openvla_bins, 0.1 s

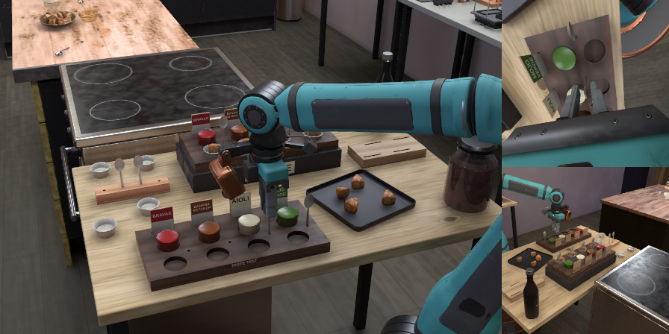R 36 83 1234, 4 86 50, 33 47 -82, 21. Camera 1587, 0 -87 -50

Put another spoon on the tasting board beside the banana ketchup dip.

128 123 125 128 128 128 49
